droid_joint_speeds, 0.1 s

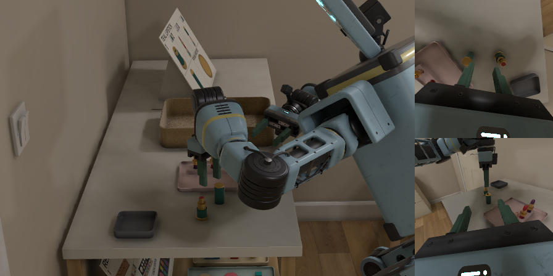R joints 91 13 -74 119 -128 30 3, 350 199 123, -1 99 -16, 99 4 16, 60. L joints -3 89 51 126 -82 103 -148, 362 436 95, 0 0 -100, 6 100 0, 42. Torso joints 315. Base. Camera -614 1663 917, 57 -71 -41, -79 -61 -3

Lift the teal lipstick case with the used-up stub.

[0.00, 0.01, 0.00, 0.01, 0.01, 0.00, 0.00, 0.45, -1.09, -0.20, 0.98, -0.18, -0.21, 0.00, -0.11, 0.62, 0.000, 0.000, 0.000, 0.00]
